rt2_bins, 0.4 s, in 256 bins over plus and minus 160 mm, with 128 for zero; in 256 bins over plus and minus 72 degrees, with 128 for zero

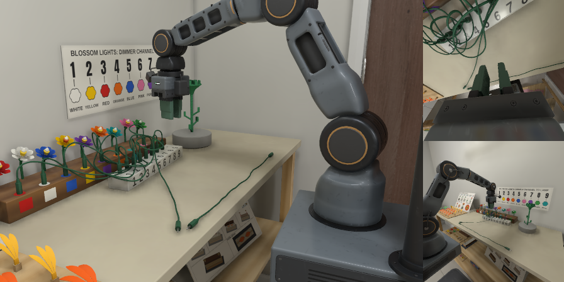R 536 -98 178, 1 1 -100, -28 -96 -1, 20. Base. Camera 51 790 366, 37 -89 -25, -92 -38 0

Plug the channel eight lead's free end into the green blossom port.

0 94 193 103 139 163 107 201 128 128 128
